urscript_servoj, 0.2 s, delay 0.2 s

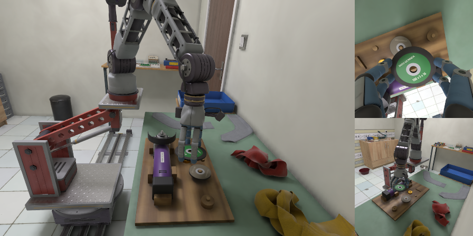R joints 62 43 85 -3 46 49, 574 -592 136, 1 -10 -99, -32 -94 9, 86, tips 19 -52 147, 18 49 147, -18 50 147, -18 -51 146. Torso joints 428. Camera 464 -1089 469, 11 91 -41, 99 -9 6
servoj([1.0862, 0.7588, 1.4831, -0.0557, 0.8067, 0.8466])
rq_move(82)
set_thumb([0.019, -0.052, 0.147])
set_index([0.018, 0.049, 0.147])
set_middle([-0.018, 0.050, 0.147])
set_ring([-0.018, -0.051, 0.146])
set_torso([0.428])

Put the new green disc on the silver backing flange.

servoj([1.0563, 0.5163, 1.9572, -0.1803, 0.5050, 0.8127])
rq_move(111)
set_thumb([0.019, -0.040, 0.147])
set_index([0.018, 0.026, 0.146])
set_middle([-0.018, 0.027, 0.146])
set_ring([-0.018, -0.024, 0.144])
